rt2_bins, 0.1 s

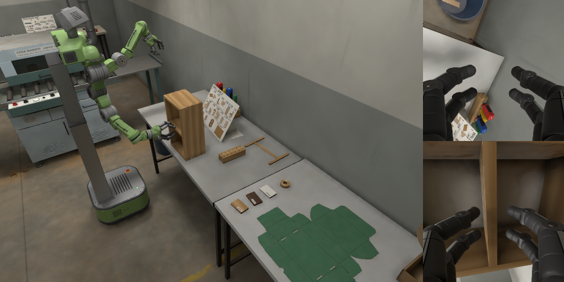R 407 -499 200, 99 2 -16, -16 -1 -99, 35, tips 18 -25 146, 18 26 147, -18 26 147, -18 -26 146. L 677 303 457, 49 8 -87, 78 40 48, 47, tips 18 31 146, 18 -32 146, -18 -32 147, -18 32 147. Base. Camera -127 -1969 1211, 40 71 -59, 86 -51 -4

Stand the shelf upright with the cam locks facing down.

0 117 128 129 128 128 128 183 128 128 128 128 128 128 128 128 128 128 128 128 128 128 128 128 128 128 159 128 128 128 128 128 128 128 128 128 128 128 128 128 128 128
